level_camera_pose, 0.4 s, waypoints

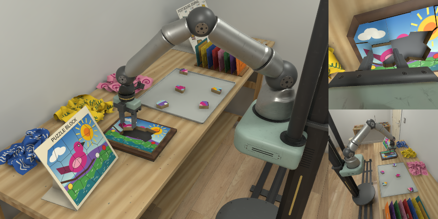R -144 805 1168, 0 100 0, 84 0 -54, 50. Base. Camera 1651, 1 53 85, 100 -1 0
R464701542500600500584500446050 B500500500

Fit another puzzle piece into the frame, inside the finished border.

R464703543500600500584500446046
